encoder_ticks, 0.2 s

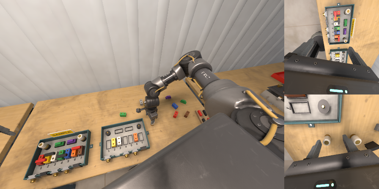R joints 81 36 -121 112 -58 -20 77, 408 -260 76, 0 0 -100, 100 -7 0, 68. L joints 132 52 -127 124 -74 19 -147, 430 370 373, 0 0 -100, 84 -54 0, 110. Torso joints 913. Base. Head -28 49. Camera 119 -37 756, 58 -31 -75, -48 -88 0
2974,2455,666,3326,1392,1824,2919,68,3551,2641,599,3454,1201,2265,376,110,913,0,0,2048,1724,2603

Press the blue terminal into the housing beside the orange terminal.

2988,2550,644,3306,1426,1847,2773,68,3550,2641,598,3453,1201,2264,376,110,914,0,0,2048,1724,2603
